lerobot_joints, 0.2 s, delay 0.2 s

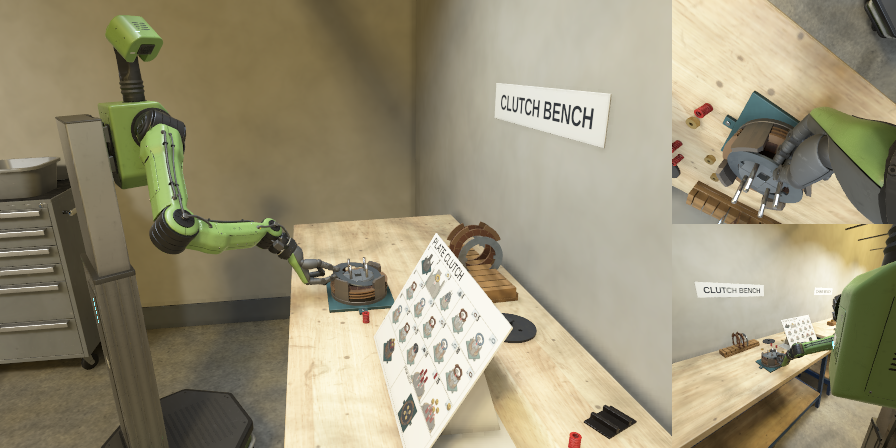R joints -29 53 113 -50 -108, 407 -479 80, 86 -51 -10, -8 6 -99, 0, tips 15 39 125, 23 54 125, 6 52 125, -11 43 56. Torso joints 805. Base. Camera -281 -1542 646, 52 79 -32, 83 -56 -5
{"j1.pos": -29.5, "j2.pos": 52.7, "j3.pos": 112.9, "j4.pos": -50.5, "j5.pos": -108.3, "grip.pos": 0, "thumb_x.pos": 15.3, "thumb_y.pos": 39.2, "thumb_z.pos": 124.8, "index_x.pos": 23.0, "index_y.pos": 53.9, "index_z.pos": 125.2, "middle_x.pos": 6.2, "middle_y.pos": 52.1, "middle_z.pos": 124.7, "ring_x.pos": -10.7, "ring_y.pos": 43.1, "ring_z.pos": 55.7, "t1.pos": 804.7, "forward.pos": 0.0, "left.pos": 0.0, "turn_left.pos": 0.0}

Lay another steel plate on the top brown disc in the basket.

{"j1.pos": -28.8, "j2.pos": 52.7, "j3.pos": 112.0, "j4.pos": -50.2, "j5.pos": -108.5, "grip.pos": 12, "thumb_x.pos": 15.4, "thumb_y.pos": 32.3, "thumb_z.pos": 124.3, "index_x.pos": 22.4, "index_y.pos": 60.8, "index_z.pos": 125.1, "middle_x.pos": 7.7, "middle_y.pos": 61.9, "middle_z.pos": 124.6, "ring_x.pos": -10.7, "ring_y.pos": 42.1, "ring_z.pos": 58.7, "t1.pos": 804.5, "forward.pos": 0.0, "left.pos": 0.0, "turn_left.pos": 0.0}
